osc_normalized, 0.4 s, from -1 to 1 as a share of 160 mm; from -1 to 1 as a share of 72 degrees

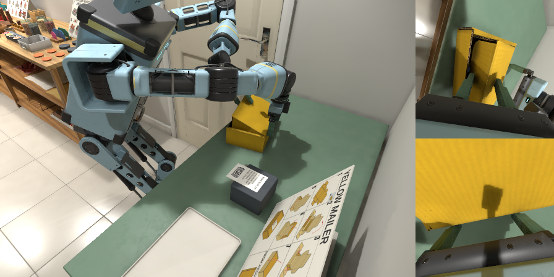R 608 -28 68, -1 0 -100, 30 95 -1, 110. L 489 53 116, 58 -19 -79, 75 -25 61, 45. Base. Camera 438 -924 715, -9 77 -64, 99 11 0

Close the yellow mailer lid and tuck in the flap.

[0.000, 0.000, 0.000, 0.000, 0.000, 0.000, -1.00, -0.101, 0.035, -0.054, 0.062, 0.195, 0.006, -0.13, 0.000, 0.000, 0.000]
